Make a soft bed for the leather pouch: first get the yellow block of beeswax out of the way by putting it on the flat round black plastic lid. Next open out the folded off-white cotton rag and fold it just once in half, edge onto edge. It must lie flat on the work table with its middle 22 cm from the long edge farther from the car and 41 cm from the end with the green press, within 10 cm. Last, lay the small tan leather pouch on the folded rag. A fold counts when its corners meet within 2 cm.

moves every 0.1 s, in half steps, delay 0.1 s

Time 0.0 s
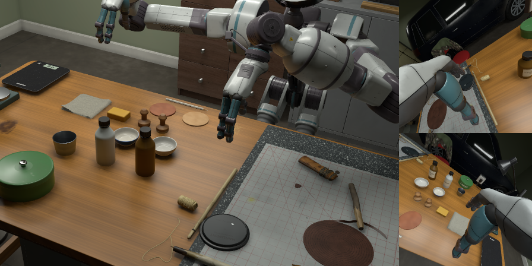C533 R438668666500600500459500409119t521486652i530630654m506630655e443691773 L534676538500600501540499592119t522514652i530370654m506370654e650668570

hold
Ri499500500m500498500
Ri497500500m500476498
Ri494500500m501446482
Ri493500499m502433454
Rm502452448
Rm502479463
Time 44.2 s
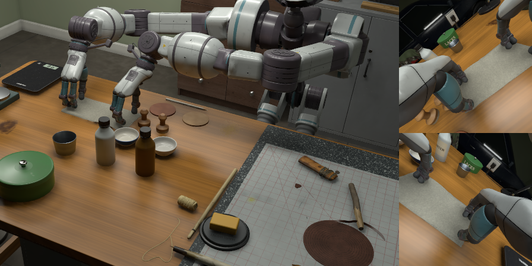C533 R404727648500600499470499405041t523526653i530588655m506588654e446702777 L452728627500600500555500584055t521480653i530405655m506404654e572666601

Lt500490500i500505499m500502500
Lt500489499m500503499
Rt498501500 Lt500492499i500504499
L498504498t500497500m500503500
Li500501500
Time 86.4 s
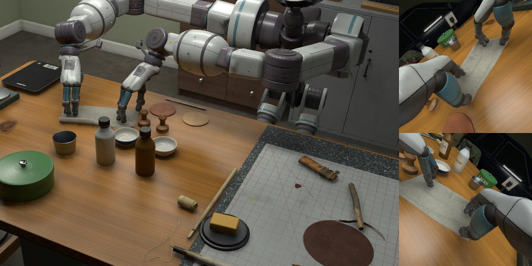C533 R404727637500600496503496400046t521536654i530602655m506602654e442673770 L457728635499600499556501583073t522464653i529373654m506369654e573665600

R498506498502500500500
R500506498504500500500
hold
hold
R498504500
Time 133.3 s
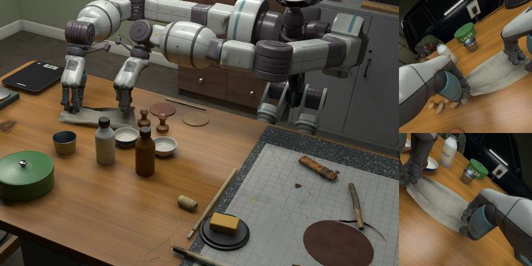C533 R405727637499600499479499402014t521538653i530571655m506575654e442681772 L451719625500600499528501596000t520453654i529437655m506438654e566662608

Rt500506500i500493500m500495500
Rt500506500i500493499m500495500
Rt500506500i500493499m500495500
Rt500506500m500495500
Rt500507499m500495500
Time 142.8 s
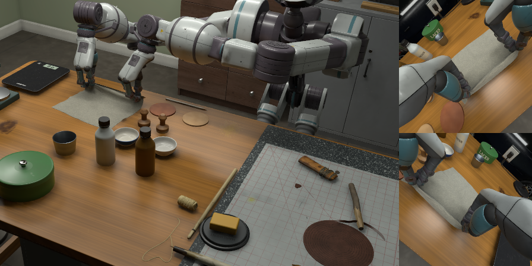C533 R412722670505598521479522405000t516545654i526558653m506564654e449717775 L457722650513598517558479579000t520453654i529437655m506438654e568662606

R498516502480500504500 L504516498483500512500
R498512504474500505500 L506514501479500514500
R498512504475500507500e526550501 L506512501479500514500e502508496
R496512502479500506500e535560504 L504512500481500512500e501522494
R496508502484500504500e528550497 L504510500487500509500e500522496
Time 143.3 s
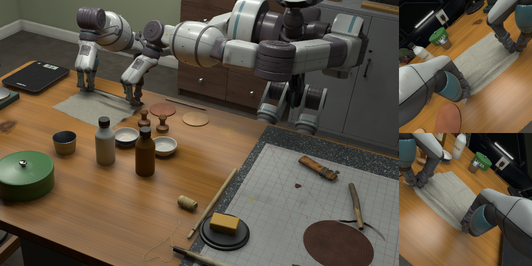C533 R412726669501600505479505402000t516545654i526558653m506564654e456732776 L456726649503600504559495581000t520453654i529437655m506438654e568662606

R498506502
hold
hold
hold
R498504504t508526491i502489495m500495497 L504506502t504475490i500516493m500505497
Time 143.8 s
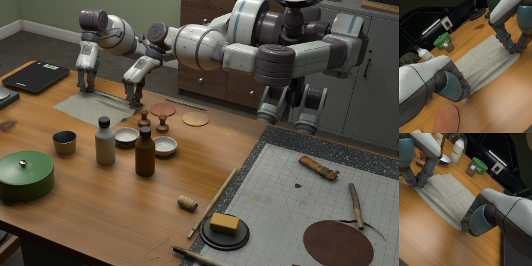C533 R412727669500600498479498402000t516545654i526558653m506564654e459738776 L456727649498600498559502581000t520453654i529437655m506438654e568664605

R499504508t507509496i502503500m499507500 L506506503t502491496i501498500m499492500
R499504512t505486500i503528504m500517500 L509506507t501516500i501477502m500480501
R499504512t505473501i502534501m500523501 L509504509t501526500i501471499m500467502
R501502512t503471501i502530500m500525501 L509504509t500531500i500472498m500474500
R503502512t500483500i501515498m500516500 L507504509t500521499i500480497
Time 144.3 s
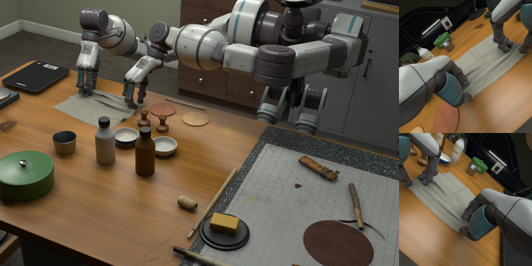C533 R412727671500600498479498402034t521530654i529586656m506584654e460739777 L458727650498600498559502581034t522468654i530414656m506413656e569664605

R503502512t500493499m500508500 L507504509t500514499i500494499m500496499
R501502512t500499500 L507504511i500500501
R501502510 L507502509t499505500i500503501
R501502510 L507502509
R501502508t499500500 L505504508t499495501i500501500m500501500
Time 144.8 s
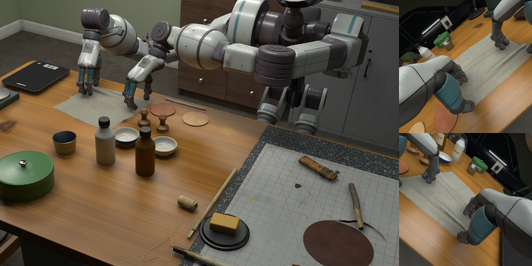C533 R413727674500600498479498402054t522520653i530595654m506595654e462740778 L460728653499600498559502581060t522485652i530404655m506405654e568664605

R501502508 L505504506t500489500i500503500m500502500
Rt498499500 L502504504t499496501i500501500m500500501
Lt499497500i500503500m500501500
Lt499501500i500499500m500499500
hold
R500500498t498498500 L498500498t499502500i500498500
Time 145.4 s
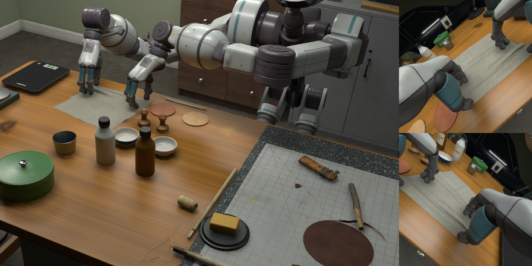C533 R413727675500600498479498402054t522521653i530595654m506595654e462741778 L461728654499600499559502581052t522478653i530406655m506405654e568665605

R502482496 L496482498
R501458490502500500500 L489460495500500500500e500476504
R497440476t500501500 L484440480e505466506
R490436463502500500500 L480436466502500498500t500499500e506470501
R486448461502500500500t501501500 L482448462e510478497
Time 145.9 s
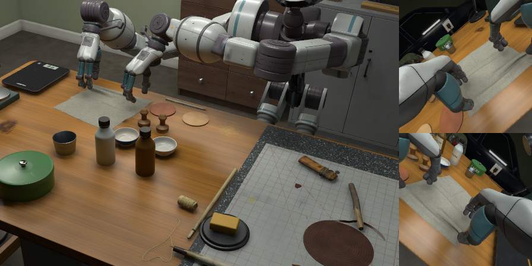C533 R413718672500600499479499402055t521520653i530595654m506595654e458735777 L458719651499600499559502581054t521480653i530405655m506405655e568661606

R487464467 L485466467
R492484483 L492484483
L496490496500500500500
L500498502
hold
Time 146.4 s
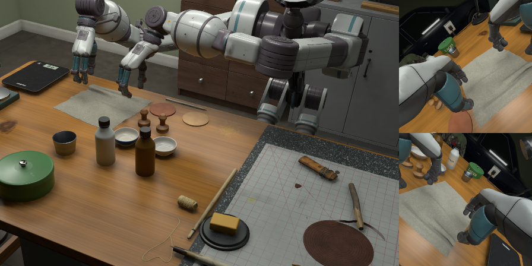C533 R411712666500600500479500402054t521520653i530596654m506595654e451724774 L456712646500600500559500581054t521479653i530405655m506405655e570657606

R500502500500502500500t500502500i500499500m500498500
R501508506500506500500t500504500i500496500m500496500
R504516516500512500500t500506500i500497500m500498500 L500500500
R507526525498520500500t500501500i499500500m500499500
R507532529498526500500t500501500i500499500m500499500
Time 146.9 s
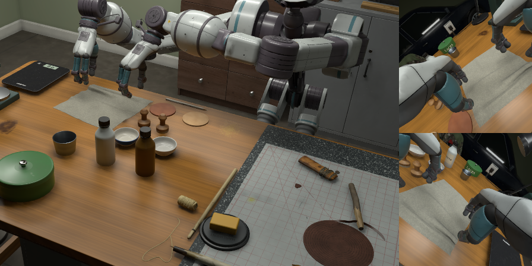C533 R411714668500600500473500404047t521525653i530593654m506593654e453727775 L455712646500600500559500581054t521479653i530405655m506405655e570657606

R507534529500526500500t500506499i500496500m500497500
R507532527500524502500t500501500i500499500m500499500
R506532519500516502500t500502500i500499500m500499500
R503534510500508500500t500497500i500501500m500501500
R500532502t500498500
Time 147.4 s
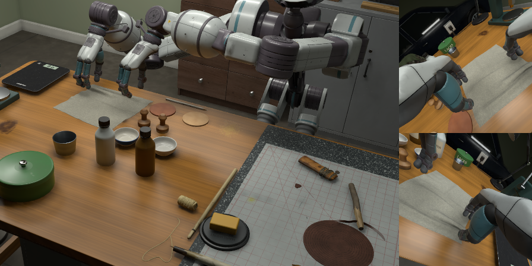C533 R413723675499600498455498411043t521527653i530591654m506591654e461739778 L456712646500600500559500581054t521479653i530405655m506405655e570657606

R500530500
R500518500
hold
hold
R500502500
Rt500499500
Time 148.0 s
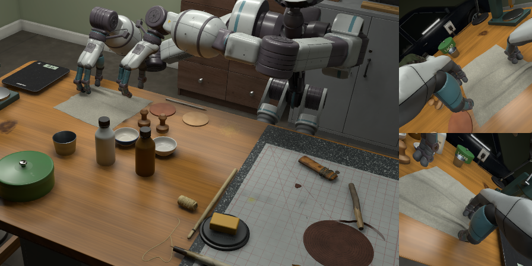C533 R413727675499600499454499411045t521525653i530591654m506592654e463742779 L456712646500600500559500581054t521479653i530405655m506405655e570657606

hold
hold
R500502500
hold
Rt500498501
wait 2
R500504502t501494500i500504500m500504500
R503504506498500500500t501489500i500507500m500507500
R503504508t501484500i500510500m500510500
R503504508t501482499i500511500m500511500
R503504506t500480499i500511500m500511500
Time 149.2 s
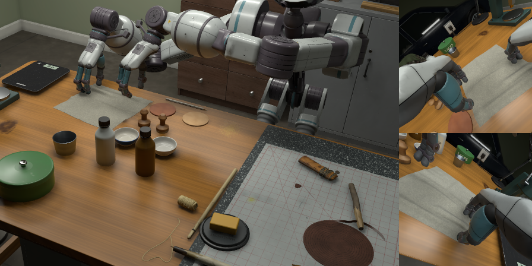C533 R413727676499600498454498411060t522517653i530598654m506598655e464743780 L456712646500600500559500581054t521479653i530405655m506405655e570657606

R503504506t500483498i500509500m500508500
R503504506i500505500m500505500
R505502506t500495499
R505502506t500499501i500498500m500499500
R503502506t500509502i500495500m500497500
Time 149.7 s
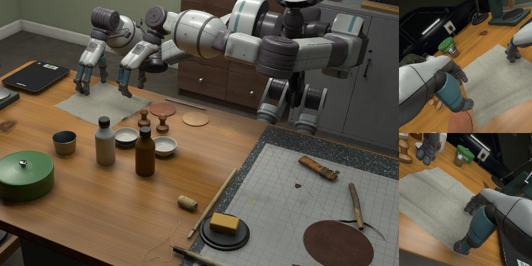C533 R414728677499600498454498411093t522496652i530610654m506610654e465744780 L456712646500600500559500581054t521479653i530405655m506405655e570657606

R503500506t500517502i500492500m500495500
R503502506t500521501i500490500m500495499
R501504506m500495499
R501504506t500509500i500495500m500496500
Ri500497500m500495500
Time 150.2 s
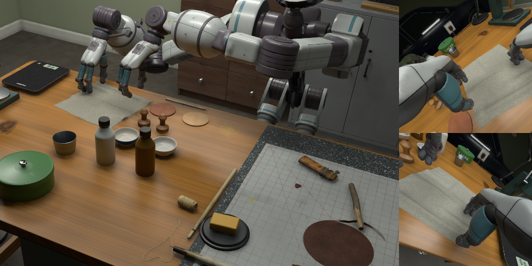C533 R415727679499600498454498411068t521513654i530599654m506604654e466745781 L456712646500600500559500581054t521479653i530405655m506405655e570657606

Ri500497500m500495500
Rt500501499m500496500
Rm500497500
R500502498t500503500i500497500m500497501 L498502498t500499500i500502500m500502500
R500486498498498502500t501511499i500492499m500495500 L495512490500502500500t500495500i500505500m500505500
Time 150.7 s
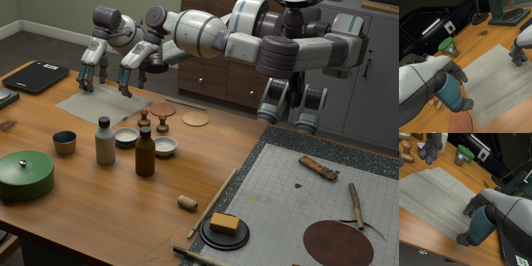C533 R415727679500600498454498411060t521515653i530595654m506597654e466745781 L456712646500600500559500581054t521479653i530405655m506405655e570657606

R497468494498494502500t501520498i500487498m500492499 L492522481500506500500t500494500i500504500m500502500
R483462476500492500500t501523496i500485497m500490498 L489530473500508500500t500499500i500501500m500501500
R471468455502490500500t501519497i500487498m500490499 L489534471498508502500t500499500i500501500m500501500
R464486443500488500500t499492502i500508502m500501501 L487538473498508502500t500494499i500505499m500503499
R464502445500490500500i500512503m500505502 L490534477500506502500t500499500i500501500m500501500e505514491
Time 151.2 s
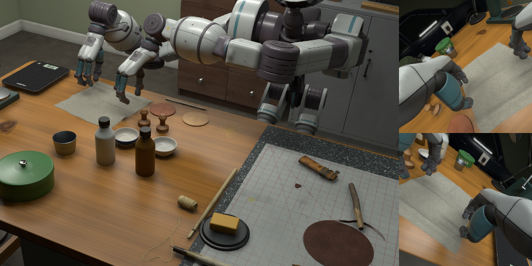C533 R412721675499600499459498409022t523539650i530578652m506586653e460737778 L453718641500600499563501578046t522475653i530409655m506408655e571661604

R474518461498494500500 L492532485500504500500t500497500i500502500m500501500
R488518479498498500500 L497522492t500503501i500498501
Li500499500
R500502500 Lt500502500
hold
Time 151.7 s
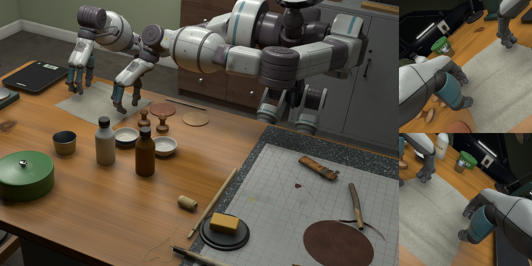C533 R406723666500600499464499407044t521526653i530590655m506590655e456732776 L452725638500600499565501576043t522474653i530411655m506410654e571664602

R500504498500500500500 L500504500
R500512498 L500510500
R500520498 L498514498
R500522498 L498516498
R500516498 L500514500
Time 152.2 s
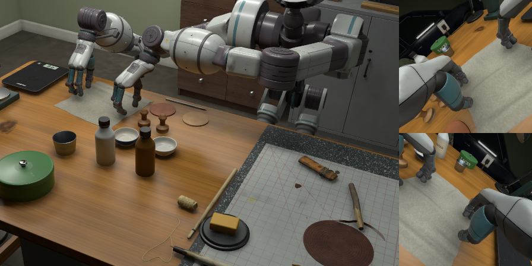C533 R406726666500600499464498407044t521525653i530590655m506590655e456733776 L452726637499600499565501576044t522474653i530410654m506410654e571665602

L500508500
hold
hold
hold
Rt500504500i500497500m500496500 Lt500497500i500503500m500503500
Rt500506500i500495500m500495500 Lt500495500i500505500m500505500
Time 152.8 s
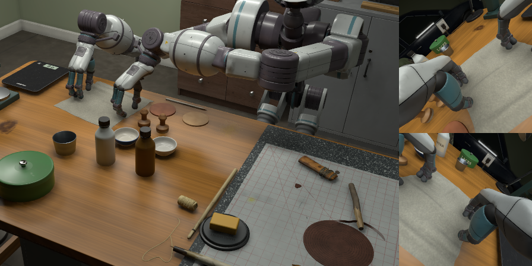C533 R406727666500600499464499407044t521525653i530590655m506590655e457734776 L452728637500600499565501576044t522474653i530410654m506410654e571666602

Ri500495500m500495500
R500502500t500505500i500495500m500495500 Lt500496500i500505500m500505500
Rt500504500i500495500m500495500 Lt500497500i500504500m500505500
Rt500504500i500495500m500494500 Lt500497500i500505500m500505500
Rt500504500i500495500m500494500 Lt500496500i500505500m500505500
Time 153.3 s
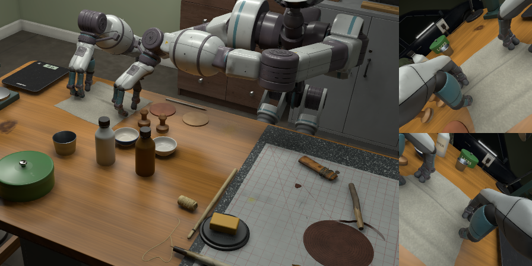C533 R407727666500600499464499407029t521532653i530582655m506582655e457734776 L452728637500600499565501576031t522469653i530418654m506418654e571666602

Rt500504500i500495500m500494500 Lt500496500i500505500m500505500
Rt500505500i500494500m500494500 Lt500496500i500505500m500505500
Rt500505500i500494500m500494500 Lt500496500i500505500m500505500
Rt500505500i500494500m500494500 Lt500495500i500505500m500505500
Rt500505500i500494500m500494500 Lt500495500i500505500m500505500
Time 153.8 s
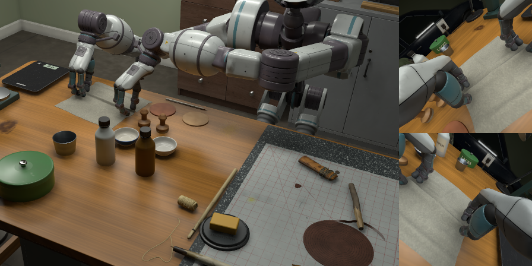C533 R407727666500600499464499407014t521538653i530574655m506573655e457734776 L452728637500600499565501576018t522464653i530425655m506426654e571666602

Rt500505500i500494500m500494500 Lt500495500i500505500m500505500
Rt500506500i500494500m500494500 Lt500495500i500505500m500505500
Rt500506500i500493500m500494500 Lt500495500i500506500m500505500
Rt500506499i500493499m500494499 Lt500495500i500506500m500505500
Rt500506500 Lt500495500i500506500m500505500
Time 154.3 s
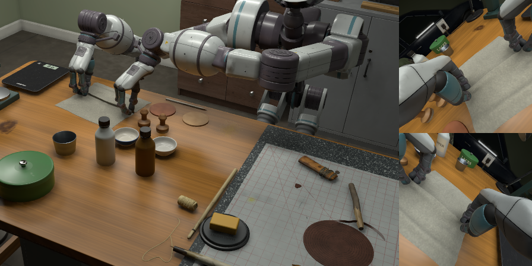C533 R407727666500600499464498407000t521546654i530565655m506564655e457734776 L452728637500600499565501576004t522457653i530433655m506433655e571666602

Rt500505500 Lt500494500i500506499m500505500
Rt501510497i499492497m500497498 Lt500494500m500504500
Rt502520493i499485494m500493497 Lt500495498i500505498m500502499
Rt503527489i499480492m501491496 Lt501485495i499511496m500505497
Lt502476492i499516494m501508496
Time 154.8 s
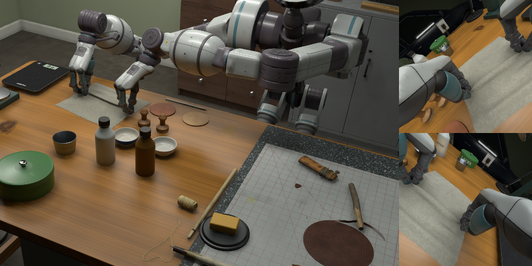C533 R407727666500600498464498407000t521547654i530564655m505559654e457734776 L452727637499600499565501576000t521455654i530437655m506438655e571666602

Lt503472490i499519492m501509496
hold
hold
hold
R500500500492498503500 L500502500494500505500
